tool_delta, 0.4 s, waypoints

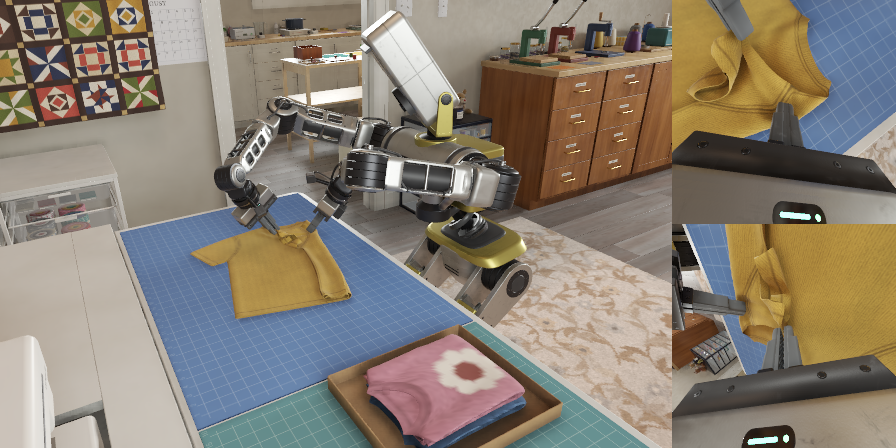R -188 591 1269, 40 84 36, -62 54 -57, 3. L -88 613 1315, -56 81 15, 27 1 96, 0. Base. Camera 1395, -1 42 91, 100 3 0

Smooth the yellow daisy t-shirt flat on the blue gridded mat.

R496512495500500500503 L496501503499498500500 B500500500
